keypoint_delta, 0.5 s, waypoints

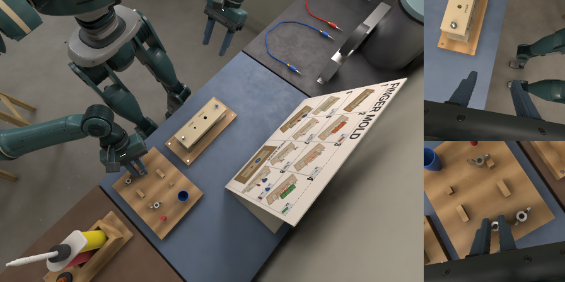R -226 632 131, 21 89 -39, -88 0 -48, 14. L -2 522 500, -33 87 -37, -74 0 67, 56. Base. Camera 672, -2 94 34, 100 2 0

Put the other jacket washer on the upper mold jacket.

R517462515507501511522501508 L500500500
